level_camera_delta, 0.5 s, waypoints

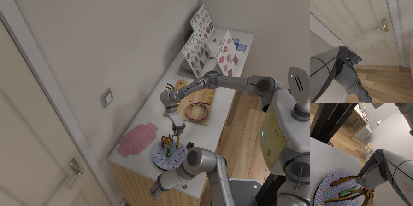R 49 1120 796, -18 96 -20, 58 -6 -81, 0, tips 17 43 134, 18 57 135, 7 49 67, -11 47 60. L -7 895 377, 0 100 0, 98 0 22, 104, tips 9 10 133, 25 -112 135, 6 -113 135, -11 -113 131. Base. Camera 1310, -5 73 69, 100 7 0

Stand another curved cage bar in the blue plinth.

R500501502t503525489i504474487m500500500r500499500 L500500500 B500500500
